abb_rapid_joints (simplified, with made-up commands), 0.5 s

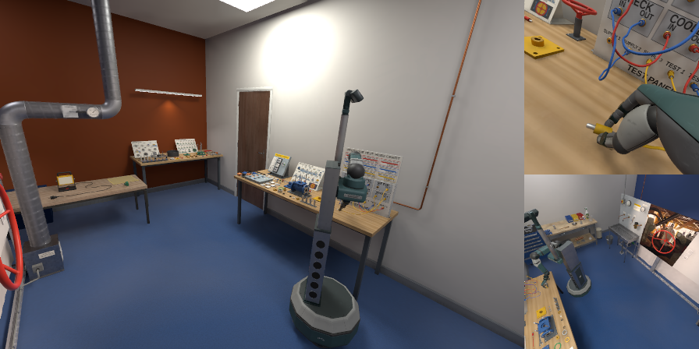R joints -88 77 105 -42 30, 49 496 829, -30 12 -95, 43 90 -2, 4, tips 15 33 125, 16 59 126, 6 45 63. Torso joints 855. Base. Camera -129 -1583 1711, -28 92 -28, 95 31 5
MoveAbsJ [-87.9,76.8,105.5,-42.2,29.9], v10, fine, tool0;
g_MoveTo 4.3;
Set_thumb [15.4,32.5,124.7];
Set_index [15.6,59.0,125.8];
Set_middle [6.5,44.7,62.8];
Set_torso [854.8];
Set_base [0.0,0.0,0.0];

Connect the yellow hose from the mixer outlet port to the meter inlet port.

MoveAbsJ [-87.7,74.2,108.0,-41.8,30.6], v40, fine, tool0;
g_MoveTo 0.0;
Set_thumb [16.4,44.5,120.7];
Set_index [17.6,47.0,120.8];
Set_middle [6.4,44.7,62.7];
